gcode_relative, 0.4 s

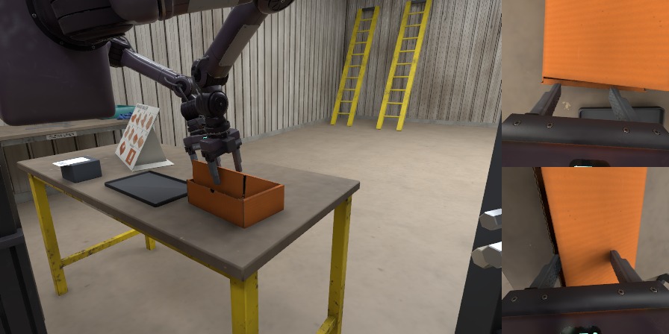R 431 -56 919, 21 1 -98, 98 5 21, 76. L 471 101 890, 2 -31 -95, -100 -5 0, 75. Base. Camera -81 -719 1181, 65 71 -28, 74 -68 -2

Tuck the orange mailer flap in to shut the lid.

T1 G91 G1 X-15.1 Y0.1 Z-5.5 A-0.3 B11.5 C-0.2 S75.1
T2 G91 G1 X0.0 Y0.0 Z0.0 A0.0 B0.0 C0.0 S75.2
